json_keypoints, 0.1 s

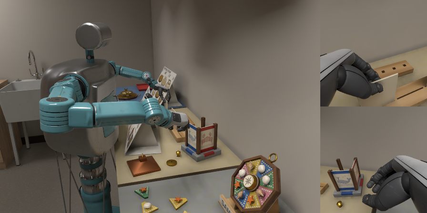R 486 -221 252, -19 68 -71, 97 26 0, 15, tips 15 32 124, 21 61 125, 4 62 126. L 360 492 138, 20 -54 -82, -94 -35 0, 0, tips 16 -41 124, 21 -54 125, 5 -54 125. Base. Camera 566 -1136 648, -14 94 -32, 99 14 -4
{"right": {"points": [508.6, -302.4, 337.1, 469.4, -225.1, 252.2, 503.1, -215.9, 252.2], "thumb": [14.8, 31.6, 124.5], "index": [20.9, 61.4, 125.2], "middle": [3.8, 61.8, 125.6]}, "left": {"points": [336.4, 556.9, 236.4, 350.9, 488.7, 138.2, 369.7, 495.7, 138.2], "thumb": [15.7, -41.0, 124.3], "index": [21.2, -53.6, 125.3], "middle": [4.8, -53.9, 125.3]}, "base": [0.0, 0.0, 0.000]}

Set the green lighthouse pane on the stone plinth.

{"right": {"points": [508.6, -302.3, 336.9, 469.2, -225.1, 252.1, 503.2, -215.8, 252.0], "thumb": [14.7, 31.7, 124.5]}, "left": {"points": [337.5, 556.0, 256.4, 352.0, 487.8, 158.2, 370.7, 494.8, 158.2], "thumb": [19.1, -60.9, 116.3], "index": [20.2, -43.3, 121.1], "middle": [4.9, -46.2, 121.7]}}
